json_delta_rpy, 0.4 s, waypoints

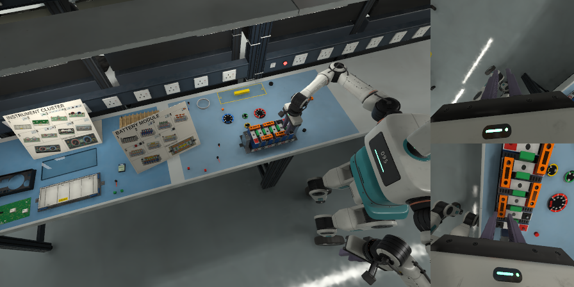R 417 -323 881, 1 0 -100, 27 -96 0, 28. L 334 341 1064, 0 0 -100, 88 -48 0, 22. Base. Camera 791 388 2004, 3 -48 -87, -100 0 -3

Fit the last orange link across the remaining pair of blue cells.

{"right": {"position": {"x": -47.2, "y": -60.7, "z": 29.7}, "rotation": {"roll": -0.3, "pitch": 0.4, "yaw": -1.4}, "grip": 0.26}, "left": {"position": {"x": -0.2, "y": -0.1, "z": 0.1}}, "base": {"forward": 0.2, "left": 0.0, "turn_left": 0.0}}
